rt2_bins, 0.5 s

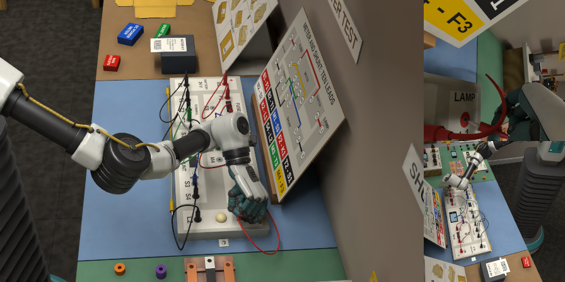R 129 -710 58, -53 19 -83, -37 -93 3, 1, tips 17 35 106, 19 56 108, 7 45 63, -10 43 56, -22 42 51. Base. Camera -709 -829 1131, 70 17 -69, 26 -96 3

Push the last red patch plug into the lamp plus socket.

0 133 127 126 128 133 128 255 129 128 128 128 128 128 128 128 127 128 129 127 128 128 128 128 128 128
